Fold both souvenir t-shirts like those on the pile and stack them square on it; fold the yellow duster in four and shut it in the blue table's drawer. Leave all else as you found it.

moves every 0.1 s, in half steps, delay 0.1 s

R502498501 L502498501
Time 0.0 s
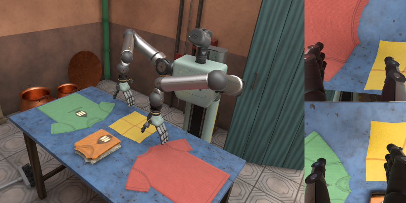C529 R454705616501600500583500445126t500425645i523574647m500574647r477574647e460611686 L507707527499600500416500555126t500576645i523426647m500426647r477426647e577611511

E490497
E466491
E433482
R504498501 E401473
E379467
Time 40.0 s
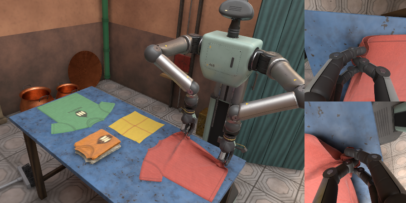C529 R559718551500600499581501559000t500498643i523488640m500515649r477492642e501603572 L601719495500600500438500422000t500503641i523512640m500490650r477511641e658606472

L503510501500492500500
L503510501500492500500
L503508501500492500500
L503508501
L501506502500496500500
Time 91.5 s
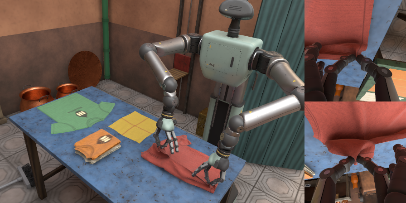C529 R518699495486593466579490440001t500490646i523584642m500508648r477584642e494604580 L574712453478596484581509443000t500511645i523423645m500494647r477422645e656608472

R518514531504514495500 L510502515e504500499
R519514528505514497500 L509502513
R518514527503514498500 L506502513
R518518527502512496500 L508506512
R514518524502512496500 L505504511
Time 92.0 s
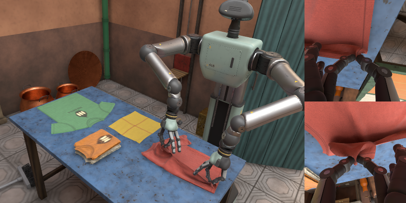C529 R523704503485595472570490429001t500490646i523584642m500508648r477584642e494606580 L577714456478596484581510443000t500511645i523423645m500494647r477422645e658609472

R513520523503510498500 L505506511
R513520520502510499500 L505506511
R511518517501510497500 L505506508
R508518516501508497500 L505504508
R508518516502508499500 L505504508
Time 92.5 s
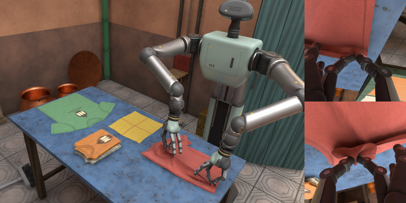C529 R526709508485595475562489423000t500490646i523584642m500508648r477584642e495610580 L578716458478596484581510443000t500511645i523423645m500494647r477422645e659610472

R507518514502508499500 L503504508
R507514510502506499500 L502504506
hold
R501502504
hold
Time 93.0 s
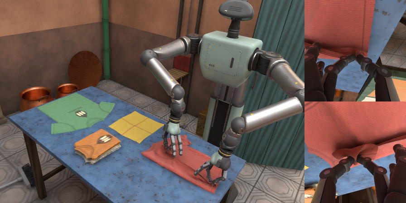C529 R528713510484596477558490419000t500490646i523584642m500508648r477584642e495613579 L579717459478596484581510443000t500511645i523423645m500494647r477422645e660611472

hold
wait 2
R503500505498500501500 L502500503499500503500
R504504507497500502500 L503502505498500504500
R504508509497502502500 L505502508496500505500
R505510511495502503500 L504504509495502503500
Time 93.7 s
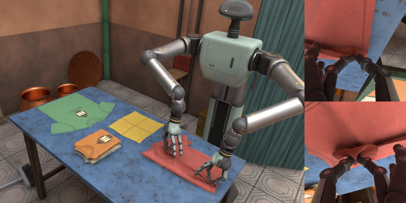C529 R529714511483595475558489420000t500490646i523584642m500508648r477584642e495614579 L579718459476596484581511443000t500511645i523423645m500494647r477422645e661611473

R506512513495502503500 L504506509495502503500
R506514513493502504500 L504504509494500506500
R507514510493500504500 L505504508494500506500
R508512512496500505500 L504506509496500505500
R505510511496502505500 L504506507496500505500
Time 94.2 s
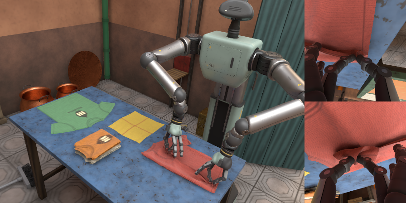C529 R530718513479593471558488419000t500490646i523584642m500508648r477584642e495617580 L580720461471594479580512442000t500511645i523423645m500494647r477422645e665613473

R505512511495502503500 L505504508496502505500
R505510511495500503500 L503502508496502505500
R504506509497500502500 L502502506
L501500504498500501500
hold
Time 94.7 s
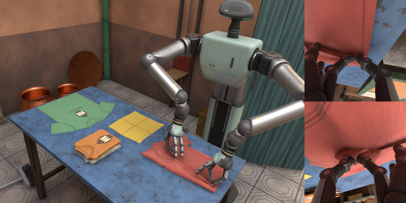C529 R531721515476592468558487419000t500490645i523584642m500508648r477584642e496619580 L581721462468592477579513441000t500511645i523423645m500494647r477422645e668614474

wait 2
R501500502 L502500503i500499500
R501502502t500501498i500505497m500495497r500505497 Lt500495497i500493497m500510494r500494497
R501502504t500491500i500512492m500508499r500513492 L501500504t500507499i500486492m500494498r500486492
Rt500485499i500516489m500516499r500514490 L501498504t500514500i500483490m500483499r500483490
R502500506t500485500i500514490m500518500r500511491 L502498506t500516500i500484489m500480500r500484489
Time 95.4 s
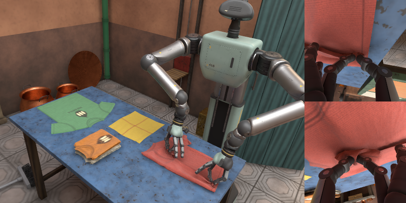C529 R531721515476592468558487419003t500488645i523589639m500509647r477590639e496620580 L581721462468592477579513441001t500512644i523416642m500493646r477416642e668614474

Ri500508494m500512500r500505496 Lt500511501i500487490m500486501r500488491
R502498506i500503497m500505500r500508493 L502498506r500492493
R503498508t500498500r500507494 L503498508t500502500
R505496508r500503497 L504496509r500498498
R505496508 L505496508
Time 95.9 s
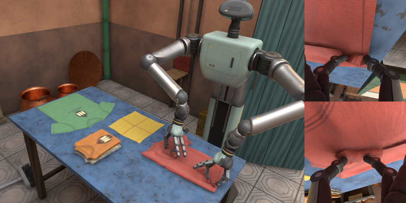C529 R532721516476592468557487419034t500474645i523602630m500525647r477602630e496620581 L582721463468592477579513441033t500526645i523398630m500475647r477398630e669614474

R507496510 L505496508
R505496511 L504496509
R506496513 L505494511
R506494513 L505492511
R506492513505500497500 L505490511504500495500
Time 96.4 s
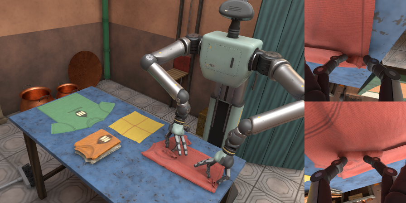C529 R533721518476592468558487419034t500474645i523602629m500525647r477602629e495620581 L583721466468592477579513441033t500526645i523398629m500475647r477398629e670614474

R506488513510502493500 L506488513508498490500
R505484516511502491500 L505484511509498489500e477482494
R508480519511502491500 L506480513509498489500
R507476522511502491500 L507474514508498487500
R509474521511500491500 L508470516508498487500
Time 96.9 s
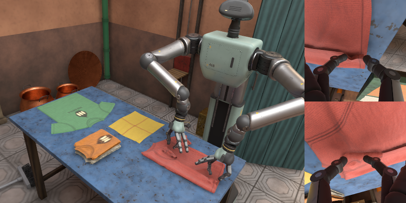C529 R535717522482595475556489418034t500474645i523602629m500525647r477602629e495618581 L585717468475595483581511442033t500526645i523398629m500475647r477398629e667611473

R510470522511500491500e496474501 L508468516507500488500
R510470522511502491500e498466497 L507470514508500490500
R505480516e501478497 L507482510
Re502490496 L503494505502500496500
hold
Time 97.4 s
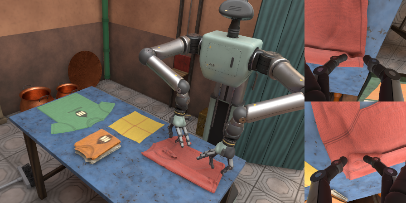C529 R538711527489598484554492416034t500474645i523602629m500525647r477602629e493611582 L587711472484598489582507443033t500526645i523398629m500475647r477398629e665606473

L498498501
hold
hold
R506500506500502500500 L502498511
R513500508503504501500e507494488 L504498517
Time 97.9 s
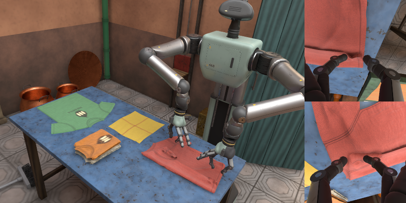C529 R538711527489598484554492416034t500474645i523602629m500525647r477602629e493611582 L587711472485598490582507443033t500526645i523398629m500475647r477398629e664607473

R517500511503504501500e511488483 L506498520
R517498511501504502500e512486482 L509500521
R517500515501506502500e513494484 L509500525499500498500
R520500516501508502500e512500485 L509500528
R521502517502508499500e512496485 L510500529
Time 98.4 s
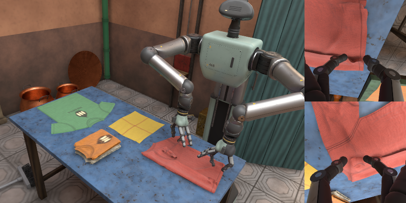C529 R542711529487598486551494414034t500474645i523602629m500525647r477602629e496608578 L589711476485598489582506443033t500526645i523398629m500475647r477398629e664607473

R522502519503508501500e514492481 L511502531499498498500
R523500521501508502500e517486479 L511500531
R524502522503508501500e520492480 L511502531
R523504523503508501500e520490480 L512504533499500498500
R523506523503508501500e521482477 L512504533
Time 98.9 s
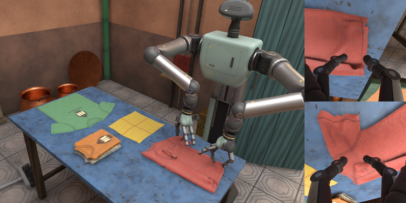C529 R548712534486598489544496410034t500474645i523602629m500525647r477602629e500606573 L592712484486598489583505444033t500526645i523398629m500475647r477398629e665608473

R521504525501508502500e520488480 L511504531499500498500
R519504526501508502500 L510504529
R518506527503508501500 L511506531
R516508525503508501500 L510506529
R516510525 L509508528
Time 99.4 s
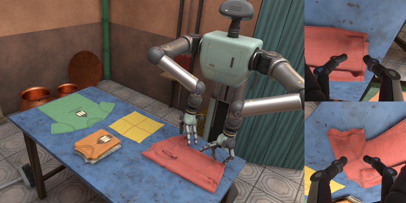C529 R553713540484598492537498407034t500474645i523602629m500525647r477602629e505605568 L595714492487598488583504444033t500526645i523398629m500475647r477398629e664609473

R515514526 L509510525
R514516524 L510512522
R512518521 L509512521
R509516518 L507510517
R508514516 L505508516
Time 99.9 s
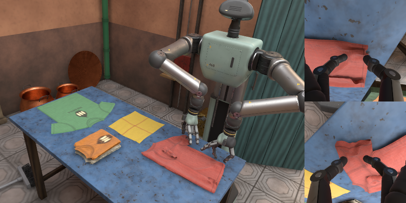C529 R558718546484598493535499406034t500474645i523602629m500525647r477602629e507610566 L598717498487598488583504444033t500526645i523398629m500475647r477398629e663612473

R505508511
L501500504
hold
hold
R502502503 L498500501499500498500
R502504503 L498502501
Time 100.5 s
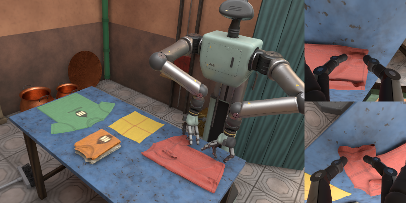C529 R559720548484598493535499406034t500474645i523602629m500525647r477602629e508612566 L598718500487598488583504444033t500526645i523398629m500475647r477398629e663614473

R503506505 L498504501
R505506504 L497506499497500499500
R505508504 L497508499
R503508505 L496508501499500498500
R502510503 L498510501
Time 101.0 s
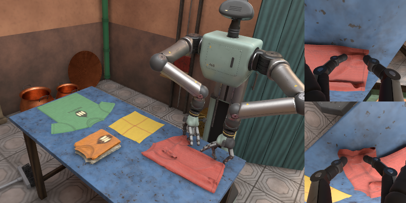C529 R560722548484598493535499406034t500474645i523602629m500525647r477602629e509613566 L598720499488598487583502444033t500526645i523398629m500475647r477398629e661615473

R502510503 L498510501499500498500e484502501
R501510504 L499510503
R499508503e502500499 L499508503
R498506501 L499508503
R501506502 L499506503
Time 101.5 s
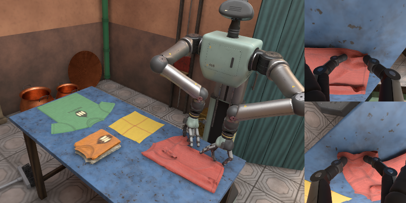C529 R560725548484598493535499406034t500474645i523602629m500525647r477602629e510615565 L597723499489598486583501444033t500526645i523398629m500475647r477398629e659616473

hold
R499504503 L501502502
hold
Rt500499500
Rt500501500m500499500 L499502503t500499500m500501500
Rt500504500m500495500 Lt500496500m500505500
hold
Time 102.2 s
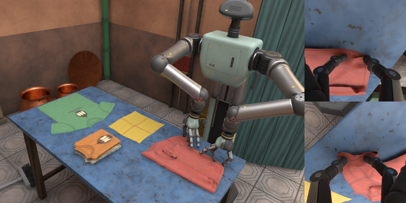C529 R560725548484598493535499406034t500474645i523602629m500525646r477602629e510615565 L597724499489598486583501444033t500526645i523398629m500476646r477398629e659616473

Rt500504500
Rt500504500m500496500 Lt500496500m500504500
Rt500504500m500496500 L501502502m500504500
Rm500496500 Lt500496500m500504500
Rt500504500m500496500 Lm500504500
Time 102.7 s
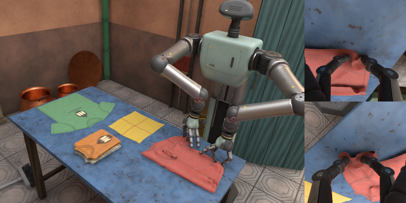C529 R560725548484598493535499406023t500478644i523602629m500518646r477602629e510615565 L597724499489598486583501444022t500521644i523398629m500482646r477398629e659616473

Rm500496500 Lt500497501m500504501
Rt500504501m500496501 Lt500497501m500504501
Rm500496501 Lt500496500m500504500
Rt500504500m500496500 Lt500495500m500506500
Rt500505500m500494500 Lt500495500
